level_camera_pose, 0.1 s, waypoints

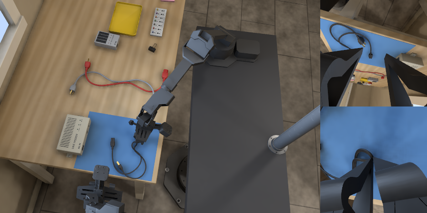R -12 1243 397, -20 92 -33, 17 36 92, 2. L -131 1135 195, 5 85 53, -99 -2 12, 36. Camera 1257, 6 91 41, 100 -6 0
R497811349480592467517536592002 L467784299505585553401498512036

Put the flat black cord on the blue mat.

R496810357483592465509537593000
